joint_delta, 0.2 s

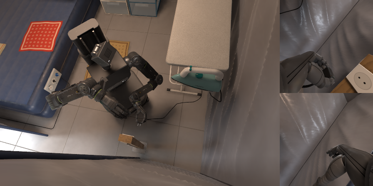R joints 154 31 -100 86 100 -61 51, 486 -48 1028, 47 29 -83, 82 20 53, 81, tips 13 -10 103, 18 89 104, 3 90 105, -11 90 102, -24 88 86. L joints 24 24 -60 133 -37 -72 142, 467 -9 583, 67 -74 -12, -74 -67 -5, 31, tips 11 -16 104, 17 -59 106, 3 -60 105, -10 -61 102, -23 -74 92. Torso joints 266. Camera 772 -13 1788, -38 9 -92, 53 84 -13

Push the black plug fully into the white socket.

R500501500502499501501500 L472357516452405505485485t502477494i500513497m500506498r500503500l500500500
